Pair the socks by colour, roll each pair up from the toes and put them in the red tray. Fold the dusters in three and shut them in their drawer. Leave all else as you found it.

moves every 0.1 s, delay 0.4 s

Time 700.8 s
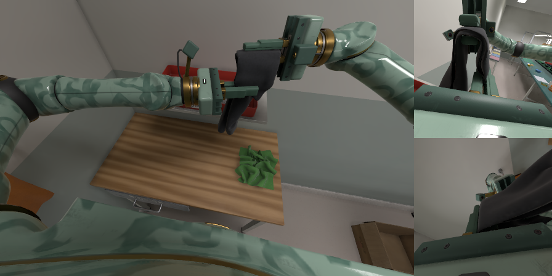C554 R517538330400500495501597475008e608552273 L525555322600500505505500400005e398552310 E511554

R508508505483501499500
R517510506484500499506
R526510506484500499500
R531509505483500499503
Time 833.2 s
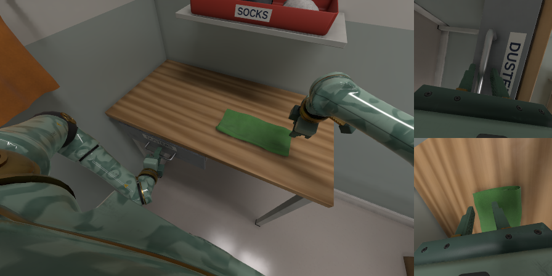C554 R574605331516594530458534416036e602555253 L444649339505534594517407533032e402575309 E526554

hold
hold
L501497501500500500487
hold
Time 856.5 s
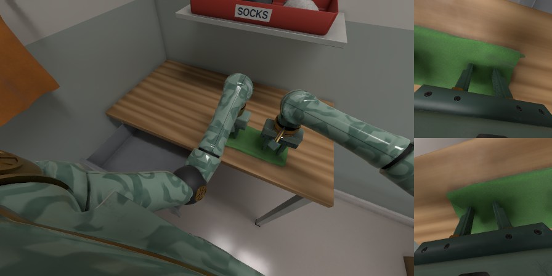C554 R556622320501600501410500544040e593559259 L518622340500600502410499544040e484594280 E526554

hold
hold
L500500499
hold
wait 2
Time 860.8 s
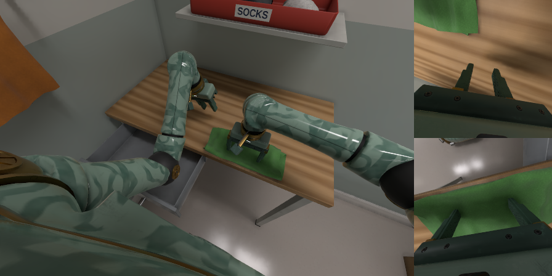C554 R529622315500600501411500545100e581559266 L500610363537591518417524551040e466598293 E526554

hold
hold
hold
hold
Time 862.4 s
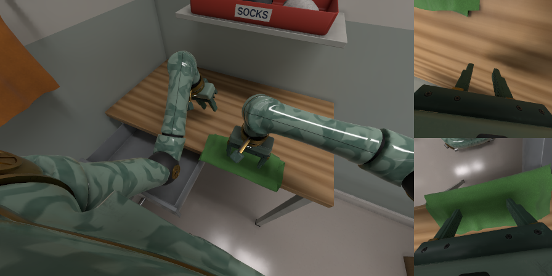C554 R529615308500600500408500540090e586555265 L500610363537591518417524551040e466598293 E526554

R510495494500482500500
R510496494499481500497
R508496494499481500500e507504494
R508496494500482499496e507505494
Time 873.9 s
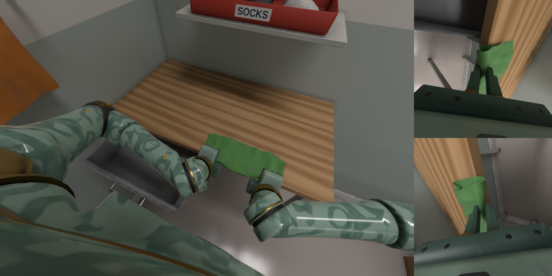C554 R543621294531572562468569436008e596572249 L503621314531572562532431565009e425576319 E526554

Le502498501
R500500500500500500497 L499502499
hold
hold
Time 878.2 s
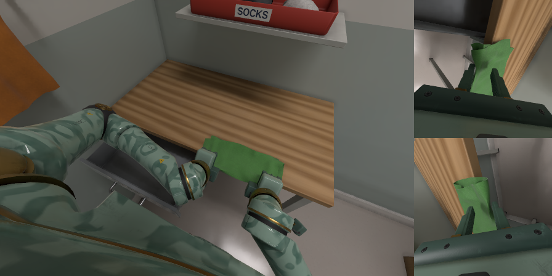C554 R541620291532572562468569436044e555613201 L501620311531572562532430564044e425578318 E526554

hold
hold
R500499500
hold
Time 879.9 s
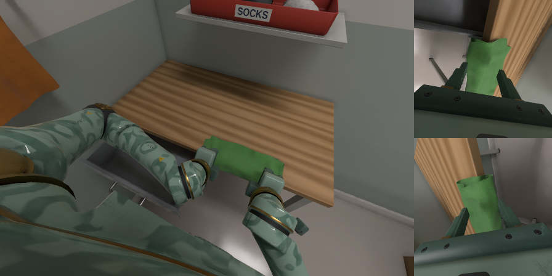C554 R541618291531572562468569435061e551613200 L501618311531572562532431565062e424577317 E526554

B457499502
B470499501
hold
hold
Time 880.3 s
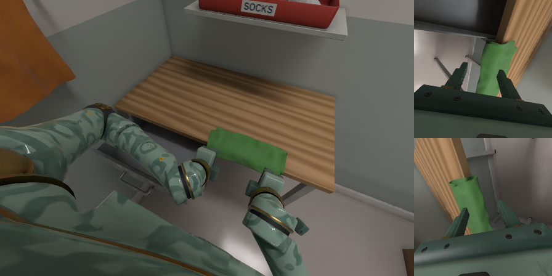C554 R541618291531572562468569435061e551613199 L501618311531572562532431565062e424578316 E526554

hold
hold
R499499498
hold
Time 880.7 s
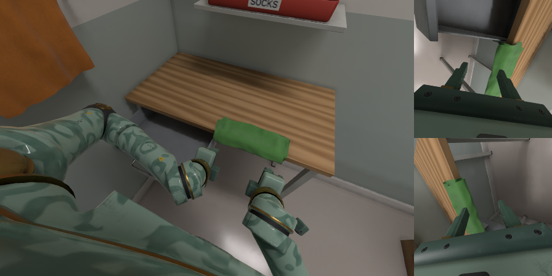C554 R542618291531572562468569436061e552613201 L501618311531572562532430564062e425578319 E526554

hold
hold
R500499500501500500503 L500499500501500500503
R502500505503500499500 L503500505503500499500
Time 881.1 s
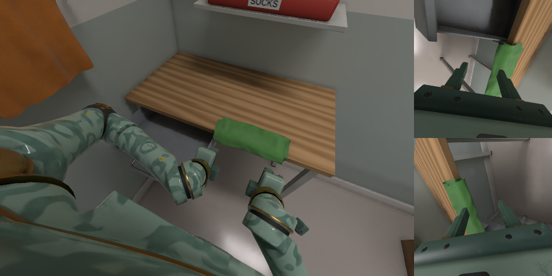C554 R541618291531572562468569436061e552613201 L501618311531572562532431565062e425578318 E526554

R505501510506500497505 L507501510506500497504
R508502516509500495500 L511502515509501495500
R510503520512500494505 L513503519512501494505
R509504521514500494500 L513504520513501494500
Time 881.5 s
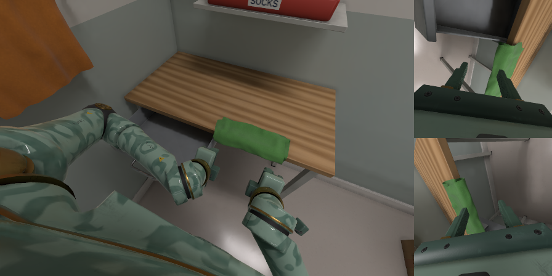C554 R542618291532571562468570436064e553613201 L501618311531571563532430564065e425578318 E526554

R509504520514500494504 L512504520514500493505e508499502
R509504519514500494500 L511504519514500493500
R509505518515499493504 L509505518514501493503
R508507516515499493500 L508507517514500493500
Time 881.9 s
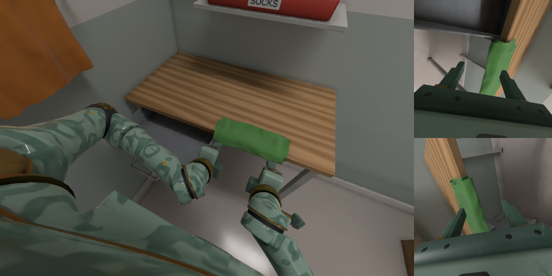C554 R545619298537559571473580447074e563612204 L506619318536559572527419553074e427578318 E526554

R506507515513500494500 L507507514513500493500
R505506511511500495500 L505506510510500495500
R503504507508499496500 L503504507508500496500
R501502503504499498500 L502502503
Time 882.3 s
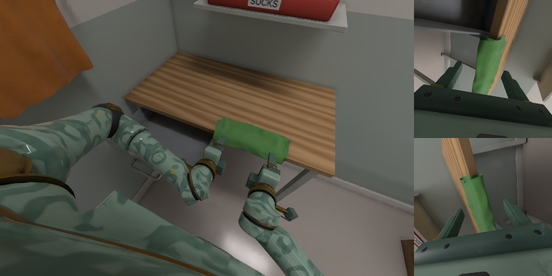C554 R549622307542539582482592465082e571610206 L511622326542539582518408535082e430579318 E526554

L501501501501500500503
hold
R500500500
hold
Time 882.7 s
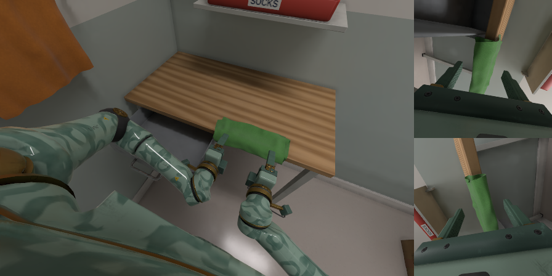C554 R552624311544525586489597478082e572609208 L513624331544524587511403522082e433581317 E526554

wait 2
R503500506501500500497 L502499506500500499497
R507502514501500500493 L505500513500500499493e505492507
R510502521 L508501519
R511502523e505495519 L511501521
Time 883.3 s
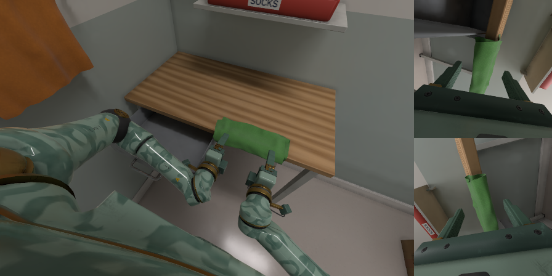C554 R552624311544524586489597478082e572609208 L513624331544525586511403522085e433581317 E526554

R510501521 L510501520
R508501517499500500492 L508501516500501501492
R505500510 L505499510
R501498503500500500492 L502498503500500500490
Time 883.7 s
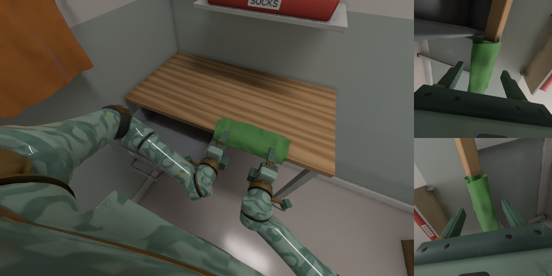C554 R555625317544524587489597479075e573608213 L516624337544524587510403522078e435578319 E526554

R497497495 L498496496
R495496489500500500488 L495495491500500500488
R494495487 L494493489
R495494488500500500488 L495493490500500500488
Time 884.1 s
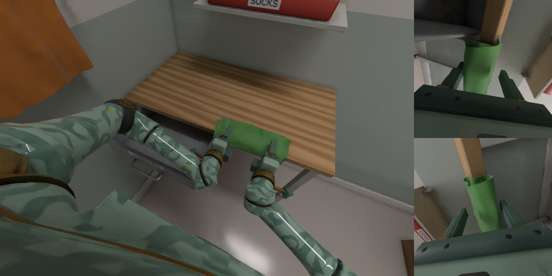C554 R558625324544524586489597479059e574607217 L519625342544524586511403522060e437576321 E526554

R496493490 L496493492
R497493493500500500488 L497494494500500500488
R497496495 L498496497e501499501
R498499496501500500490 L499499498501500500490
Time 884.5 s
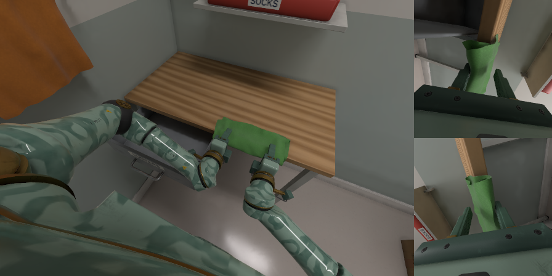C554 R556624320544524586489597478036e574608214 L517622339544524586511403522036e435577320 E526554

R499502497 L500501499
R499503498500500500500 L499503498
R499502499
L500501499
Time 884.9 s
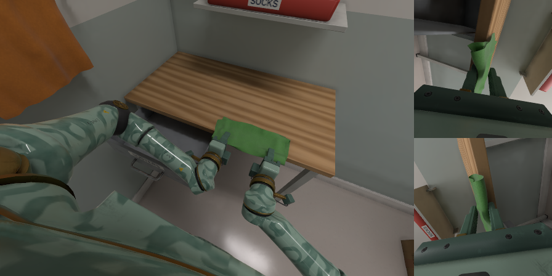C554 R555622317544524586489597478013e573608212 L516621337544524586511403522014e434576320 E526554

hold
hold
R500501500500500500493 L500500499499500499493
R500502500500500500493 L500501499499500499493
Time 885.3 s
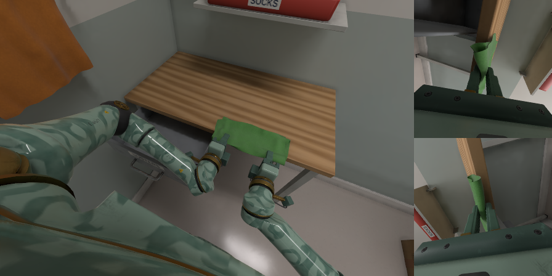C554 R554623316544524586489597479014e573608212 L516621337544524586511403521014e434577320 E526554

R500502500500500500495 L500502499
L500501499500500500495
hold
hold
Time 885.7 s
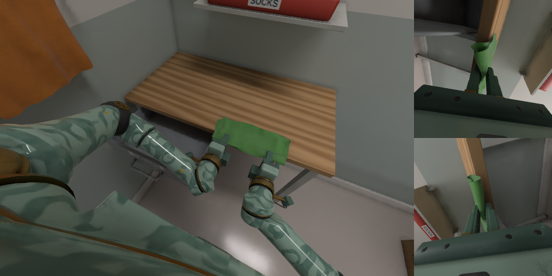C554 R554623316544524586489597479004e573608212 L516622336544524586510403522004e434577320 E526554

hold
hold
Re510495508
R499500499e521488519
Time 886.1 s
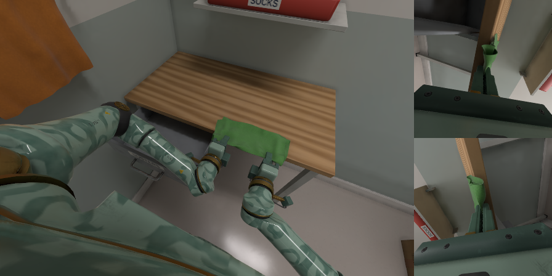C554 R554624316544524586489597479003e573608212 L516622336544524586510403522003e434577320 E526554

Re527482527 L500500500
Re526479530
Re523477531
R500501500499500500500e520475532
R500501500e516474532
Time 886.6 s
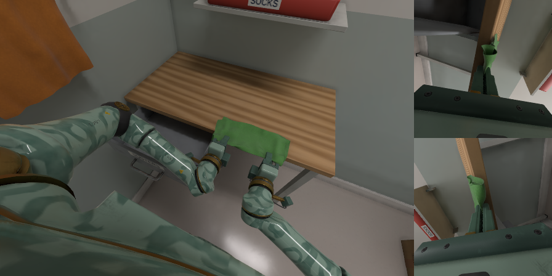C554 R554623316544524587489597479003e580604218 L516622336544524586510403522003e434577320 E526554

Re513474532
R500500500499500500500e509473532
R500500500e506471532
Re502476526
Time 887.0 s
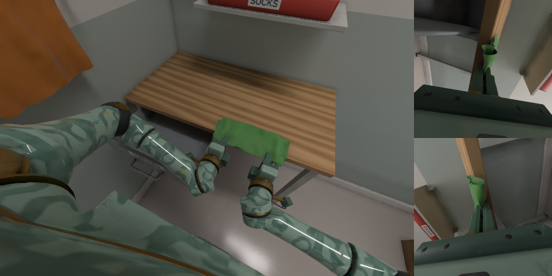C554 R554624316544524587489597479003e589594231 L516622336544524586510403522003e434577320 E526554

R500500500
hold
hold
hold
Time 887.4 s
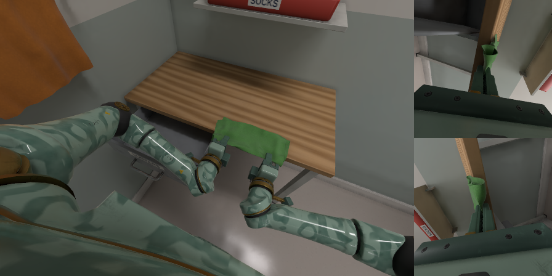C554 R554624316544524587489597479003e591583244 L516622336544524586510403522003e434577320 E526554

hold
R500494500498500500505 L500495501498499502505
R501489501496500501500 L500490501496499503500
R502483502494500503500 L501484502494500504500
R502479502492500504500e511484504 L501481502491500505500
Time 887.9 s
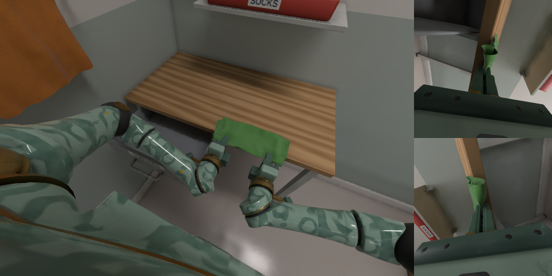C554 R554624316544524586489597478003e591583245 L516622336544524586510403522003e434577320 E526554

R502477503489500505500e512481506 L501479503489500506500
R502477504487500506500 L501478503487500506500e498476512
R502479504486500506500 L502479503487500506500
R502479503486500506500 L502480503487500507500
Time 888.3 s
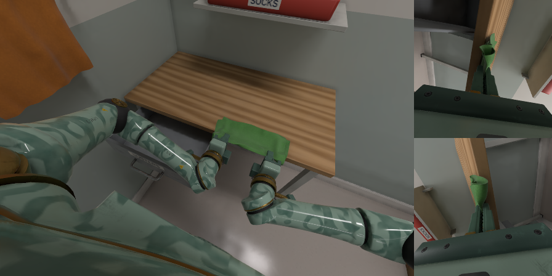C554 R555619317543531585486595472003e595579245 L516618337543532584515405529003e433573322 E526554

R501480501486500506500 L501480502486500507500
R500480500487500507500 L500480500486500507500
R500480500487501507500e504481507 L499480499487499507500
R500480499486501506500 L499480499487499507500
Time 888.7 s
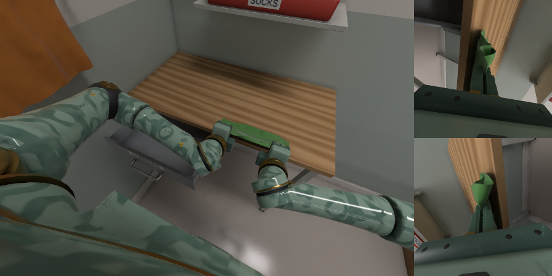C554 R555609318539550577478586455003e599571247 L517609338539551577523414545003e432563327 E526554

R500480498486500506500 L499481498486500507500
R499481497486500506500 L499482498486500507500
R499483497486500506500 L498482497487500507500
R499484496486500506500 L498483496487500506500
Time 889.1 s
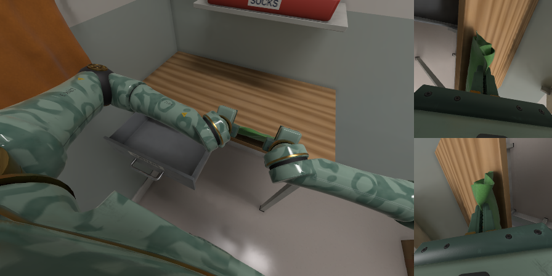C554 R556601319533568566469574440003e601564250 L517601338532568565531427561003e433554329 E526554

R499485495487500506500 L498485495487500506500
R498487495489501505500 L498488495489500505500
R499491496491501504500 L498491496492500504500
R499494497494500503500 L498494498494500503500
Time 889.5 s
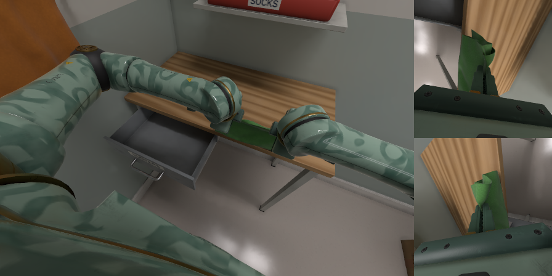C554 R555593318526582550463557426003e601556253 L516593337525583551538444573003e434545331 E526554

L499496499
hold
R500499500
hold
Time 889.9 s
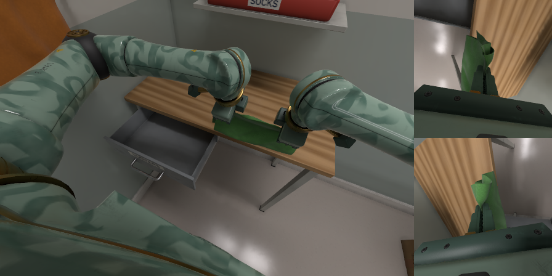C554 R554589316519591538459542419003e601550255 L516589336519590538541457581003e435540332 E526554

hold
hold
hold
hold
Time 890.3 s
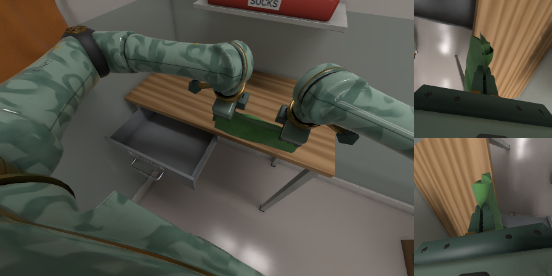C554 R554588316518591537459541419003e601550255 L516588336519591536542459581003e435540332 E526554

hold
hold
hold
hold
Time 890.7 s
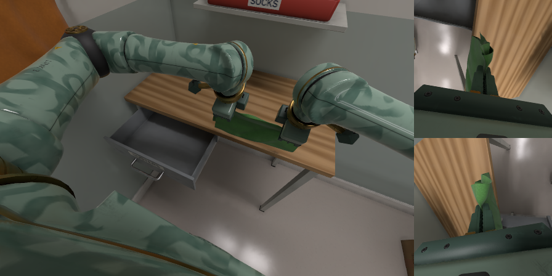C554 R554588316519591537459541419003e601550255 L516588336519591536542459581003e435540332 E526554

hold
hold
hold
hold
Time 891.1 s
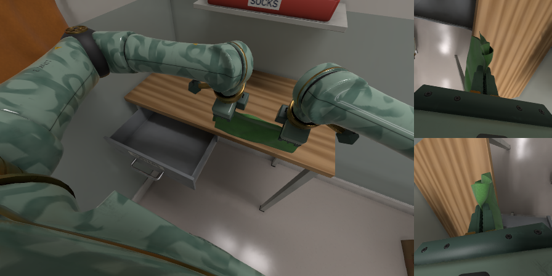C554 R554588316519591537459541419003e601550255 L516588336519591536541459581003e435540332 E526554

hold
B500499504
B502497514
B504495527
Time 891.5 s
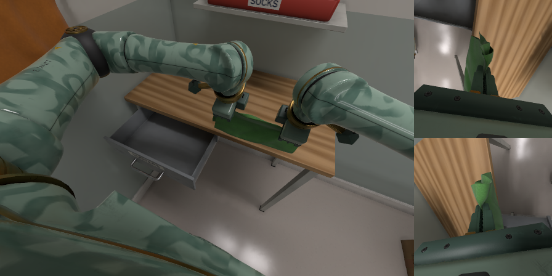C554 R554588316519591537459541419003e601550255 L516588336519591536541459581003e435540332 E526554

R500500500499500500500 B506493540
B507491552
R500499499 B508489562
B510488569
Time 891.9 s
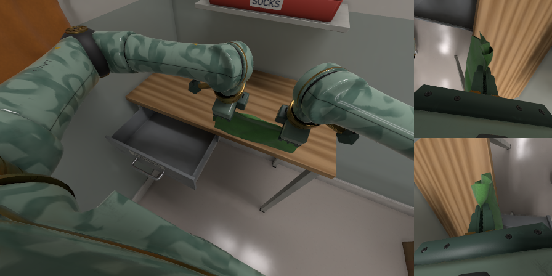C554 R554588316518591537459541419003e601550257 L516588336519591537541459581003e434540332 E526554

B511487575
B511486578
B511486578
B511487576
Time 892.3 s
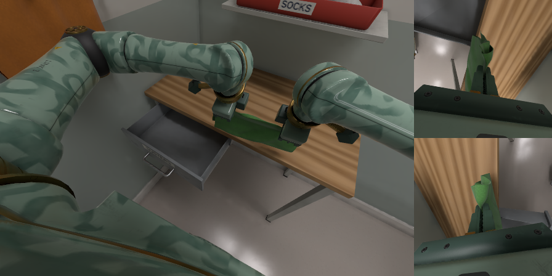C554 R554588316518591536459541418003e601550259 L516588336519591536542459581003e433540331 E526554

B510488571
B509488565
B508490557
B507492546
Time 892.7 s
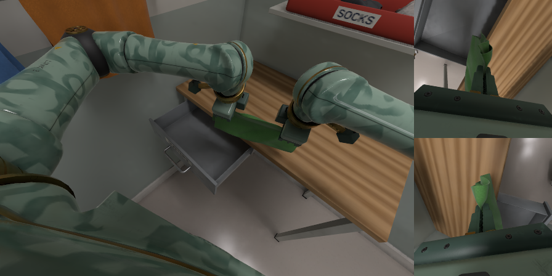C554 R554588316518591536459541418003e601550259 L516588336519591536542459581003e433540331 E526554

B505494534
B503496520
hold
hold
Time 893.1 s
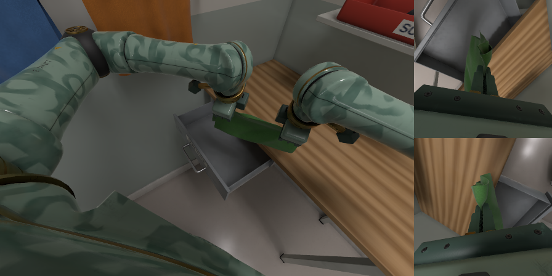C554 R554588316518591536459541418003e601550257 L516588336519591536542459581003e434540331 E526554

hold
hold
hold
hold
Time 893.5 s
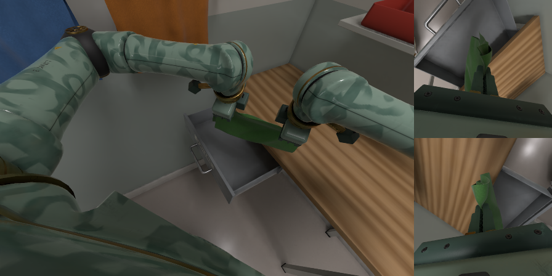C554 R554588316518591536459541418003e601550255 L516588336519591536542459581003e435540332 E526554

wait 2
R499499500500502500500 L500499503500502500500
R498500501499504500500 L501499506499504500500
R497500502499506500500 L501500509499505501500
R497500503499507501500 L501501511499506501500
R496500504498508501500 L502501514498508501500
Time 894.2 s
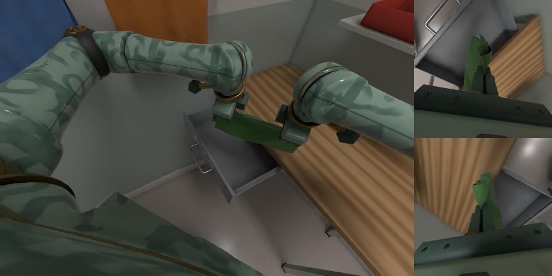C554 R554588316518591536459541419003e601550255 L516588336519591536542459581003e435540332 E526554

R495501504498509502500 L503501516498510501500
R494502505498511502500 L503502518498511501500
R493503505497512502500 L504502519497511502500
R493504505497512502500 L505504520497512503500
